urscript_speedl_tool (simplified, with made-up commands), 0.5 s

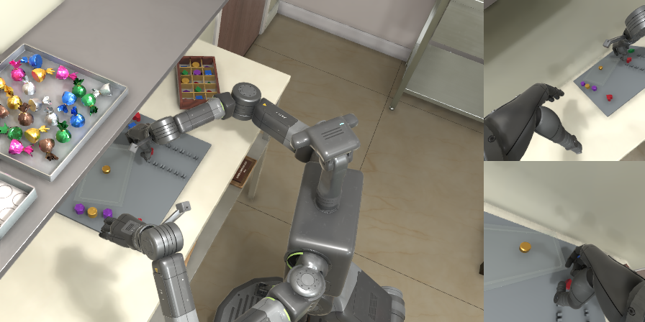R -144 1420 1148, -2 100 1, -69 -2 72, 19, tips 17 23 107, 17 70 108, 6 44 74, -10 40 66, -21 39 59. L -110 1228 715, -1 98 18, 83 11 -54, 96, tips 15 12 123, 21 -106 124, 4 -106 125, -13 -107 122, -28 -104 102. Base. Camera 1495, 11 77 62, 99 -13 0

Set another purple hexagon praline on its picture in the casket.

right: speedl(in_tool([0.257, -0.138, 0.006, 0.03, -0.01, 0.07]), a=5)
right: rq_move(206)
right: set_thumb([0.000, 0.000, 0.000])
right: set_index([0.000, 0.000, 0.000])
right: set_middle([0.000, 0.000, 0.000])
right: set_ring([0.000, 0.000, 0.000])
right: set_little([0.000, 0.000, 0.000])
left: speedl(in_tool([-0.001, 0.001, 0.000, 0.00, 0.00, 0.00]), a=5)
left: rq_move(0)
left: set_thumb([0.000, 0.000, 0.000])
left: set_index([0.000, 0.000, 0.000])
left: set_middle([0.000, 0.000, 0.000])
left: set_ring([0.000, 0.000, 0.000])
left: set_little([0.000, 0.000, 0.000])
set_base([0.000, 0.000, 0.000])
